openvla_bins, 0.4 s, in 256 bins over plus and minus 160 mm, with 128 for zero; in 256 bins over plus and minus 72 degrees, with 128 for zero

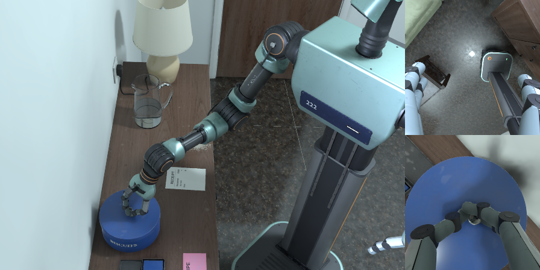R -238 246 1474, -46 75 47, -73 -62 27, 1, tips 0 -12 144, 12 -6 141, -12 17 147. L 431 290 959, -6 69 72, -72 -53 45, 126, tips 0 75 145, 12 -74 147, -12 -74 147. Camera 2149, 6 -70 -72

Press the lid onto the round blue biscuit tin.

128 133 133 128 128 128 0 128 127 129 128 128 128 128 129 129 129 128 128 128 128 128 255 128 128 128 128 128 128 128 128 128
